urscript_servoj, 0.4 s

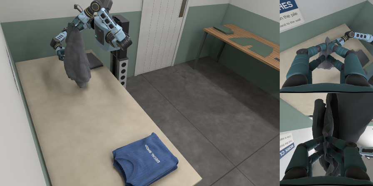R joints 66 11 -67 76 126 -43 -154, 486 195 294, -11 98 -18, -99 -11 0, 0, tips 18 -9 128, 19 7 127, -19 8 128, -19 -8 128. L joints 151 68 -95 93 -61 93 -83, 434 294 591, 59 -39 -70, -51 -86 4, 0, tips 19 9 128, 19 -6 127, -19 -8 128, -19 7 128. Torso joints 711. Base. Camera 840 1607 1148, -49 -60 -64, -83 55 12
servoj([1.1440, 0.1947, -1.1740, 1.3250, 2.1941, -0.7582, -2.6855]) # right
rq_move(255) # right
set_thumb([0.018, -0.009, 0.128]) # right
set_index([0.019, 0.007, 0.127]) # right
set_middle([-0.019, 0.008, 0.128]) # right
set_ring([-0.019, -0.008, 0.128]) # right
servoj([2.6344, 1.1877, -1.6645, 1.6206, -1.0619, 1.6198, -1.4496]) # left
rq_move(255) # left
set_thumb([0.019, 0.009, 0.128]) # left
set_index([0.019, -0.006, 0.127]) # left
set_middle([-0.019, -0.008, 0.128]) # left
set_ring([-0.019, 0.007, 0.128]) # left
set_torso([0.711])
set_base([0.000, 0.000, 0.0000])

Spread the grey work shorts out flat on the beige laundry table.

servoj([1.1487, 0.1957, -1.1733, 1.3264, 2.1957, -0.7594, -2.6814]) # right
set_thumb([0.018, 0.016, 0.112]) # right
set_index([0.019, -0.027, 0.099]) # right
set_middle([-0.019, -0.029, 0.098]) # right
set_ring([-0.019, 0.029, 0.098]) # right
servoj([2.6381, 1.1795, -1.6652, 1.6102, -1.0599, 1.6234, -1.4511]) # left
set_thumb([0.018, -0.017, 0.112]) # left
set_index([0.019, 0.028, 0.100]) # left
set_middle([-0.019, 0.028, 0.099]) # left
set_ring([-0.019, -0.029, 0.099]) # left
set_torso([0.753])
